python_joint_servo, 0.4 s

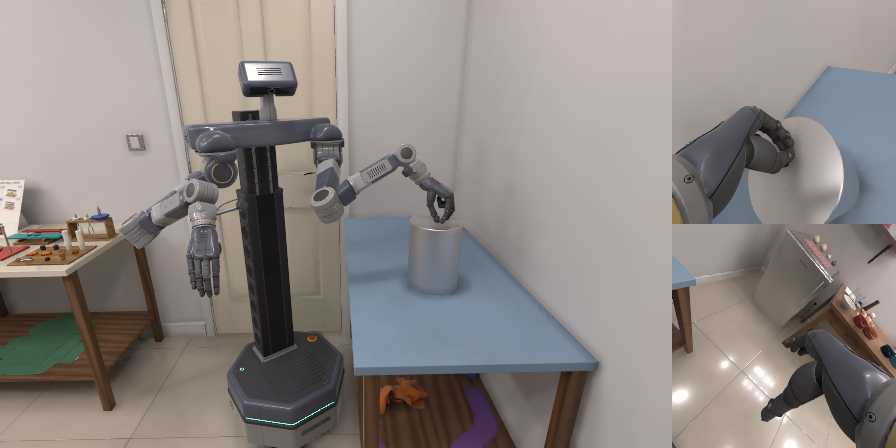R joints 96 59 -82 132 42 -89 43, 374 -341 942, 0 0 -100, 94 -34 0, 96, tips 15 -12 123, 21 106 124, 4 106 125, -13 107 122, -28 104 102. L joints -31 69 66 105 -52 -82 -28, 520 352 1003, 8 1 -100, -83 -55 -7, 1, tips 17 -38 124, 23 -54 125, 7 -54 125, -10 -41 65, -22 -39 58. Torso joints 552. Base. Camera 1241 -541 1378, -78 53 -33, 56 82 -3
right.servo_j([1.668, 1.022, -1.434, 2.297, 0.741, -1.561, 0.749])
right.gripper.move(0.096)
right.move_thumb(0.015, -0.012, 0.123)
right.move_index(0.021, 0.106, 0.124)
right.move_middle(0.004, 0.106, 0.125)
right.move_ring(-0.013, 0.107, 0.122)
right.move_little(-0.028, 0.104, 0.102)
left.servo_j([-0.538, 1.206, 1.152, 1.839, -0.900, -1.437, -0.485])
left.gripper.move(0.001)
left.move_thumb(0.017, -0.038, 0.124)
left.move_index(0.023, -0.054, 0.125)
left.move_middle(0.007, -0.054, 0.125)
left.move_ring(-0.010, -0.041, 0.065)
left.move_little(-0.022, -0.039, 0.058)
torso.move(0.552)
base.move(0.000, 0.000, 0.000)

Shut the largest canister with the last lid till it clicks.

right.servo_j([1.670, 1.021, -1.435, 2.295, 0.741, -1.558, 0.747])
left.servo_j([-0.539, 1.198, 1.159, 1.834, -0.900, -1.432, -0.483])
left.gripper.move(0.009)
left.move_thumb(0.015, -0.033, 0.124)
left.move_index(0.023, -0.060, 0.125)
left.move_middle(0.007, -0.060, 0.126)
left.move_ring(-0.010, -0.041, 0.066)
left.move_little(-0.021, -0.039, 0.059)
